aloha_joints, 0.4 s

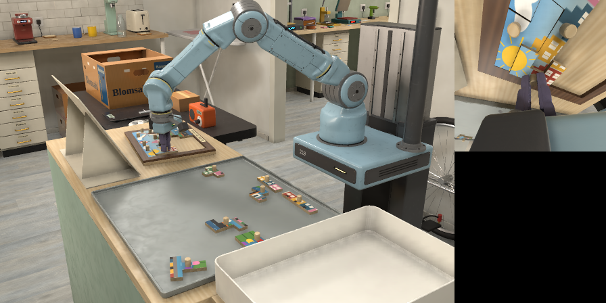R joints 7 51 -23 85 8 57 6, 614 -202 901, -1 0 -100, -85 -53 0, 10. Torso joints 542. Base. Camera 1134 1109 1417, -46 -81 -36, -86 50 -2
[0.115, 0.891, -0.396, 1.484, 0.143, 1.001, 0.098, 0.14, 0.542, 0.000, 0.000, 0.000]

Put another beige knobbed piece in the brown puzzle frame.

[0.117, 0.903, -0.392, 1.480, 0.149, 0.992, 0.099, 0.00, 0.542, 0.000, 0.000, 0.000]
